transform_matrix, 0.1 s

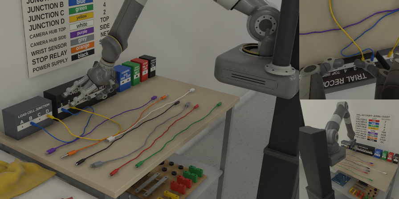R 688 189 88, 38 7 -92, 21 96 16, 27, tips 0 -26 158, 30 124 157, 0 24 160, -30 125 157. Base. Camera -387 1323 761, 52 -76 -40, -82 -58 3
matrix: -0.902 0.207 0.378 0.688 0.253 0.965 0.075 0.189 -0.349 0.163 -0.923 0.088; gripper: 0.027; thumb: 0.000 -0.026 0.158; index: 0.030 0.124 0.157; middle: 0.000 0.024 0.160; ring: -0.030 0.125 0.157
base: 0.000 0.000 0.000

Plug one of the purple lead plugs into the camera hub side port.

matrix: -0.820 0.414 0.396 0.670 0.436 0.899 -0.038 0.140 -0.372 0.142 -0.917 0.090; thumb: 0.000 -0.027 0.158; index: 0.030 0.125 0.157
